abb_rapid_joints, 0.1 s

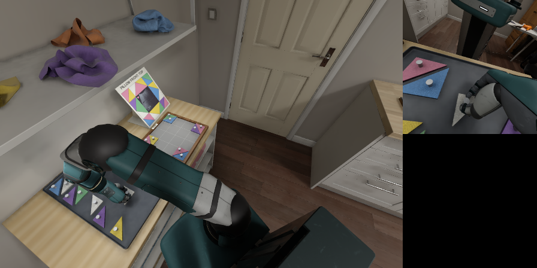R joints -40 49 91 67 -142, 423 259 31, 28 -25 -93, -96 -16 -24, 7, tips 16 31 124, 15 63 125, 7 44 74. Torso joints 641. Base. Camera 4 129 769, 54 -37 -76, -56 -83 0
MoveAbsJ [-39.7,49.4,91.0,67.0,-142.1], vmax, fine, tool0;
g_MoveTo 7.1;
Set_thumb [15.6,31.1,124.0];
Set_index [15.4,62.7,125.3];
Set_middle [6.7,43.7,73.6];
Set_torso [641.0];
Set_base [0.0,0.0,0.0];

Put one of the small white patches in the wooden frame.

g_MoveTo 3.0;
Set_thumb [14.6,34.0,124.0];
Set_index [15.4,58.8,125.3];
Set_middle [6.6,43.8,72.9];
